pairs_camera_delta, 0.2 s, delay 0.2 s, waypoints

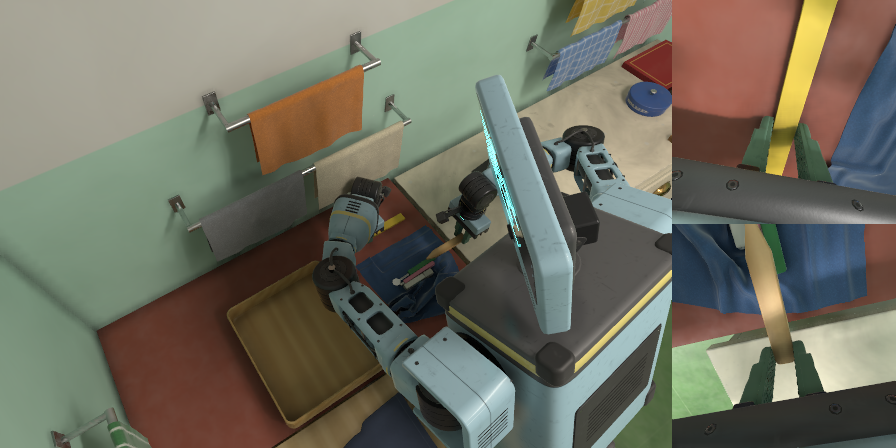R 354 33 1342, 3 56 83, -53 -69 49, 21. L 89 33 1423, 4 56 82, 55 68 -49, 25. Base. Camera 1220, -3 -55 -83

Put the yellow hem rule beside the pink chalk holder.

R: position x=+0 y=+0 z=+0 rotation rx=+0.1 ry=-0.1 rz=-0.2 grip=-10 | L: position x=+1 y=-1 z=-4 rotation rx=+0.5 ry=+0.1 rz=-0.1 grip=-12 | base forward=+0 left=+0 turn_left=+0.0
